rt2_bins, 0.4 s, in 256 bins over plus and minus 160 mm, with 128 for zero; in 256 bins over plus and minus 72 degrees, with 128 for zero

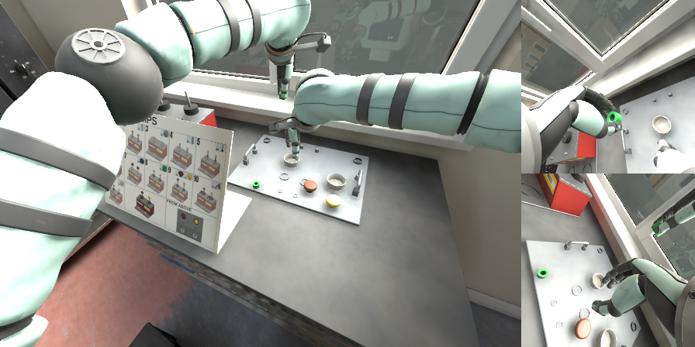R 635 48 158, 0 -1 -100, 95 30 -1, 33, tips 13 17 104, 20 62 105, 5 63 105. L 720 90 272, 0 0 -100, -97 -22 0, 14, tips 13 -26 104, 20 -54 105, 5 -53 105. Base. Head 13 31. Camera 191 20 483, 70 19 -68, 22 -97 -5

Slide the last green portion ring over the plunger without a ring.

0 120 183 74 128 128 145 150 128 128 128 128 128 128 128 128 128 128 128 128 128 128 128 255 128 128 128 128 128 128 128 129 127 128 128 128 128 128
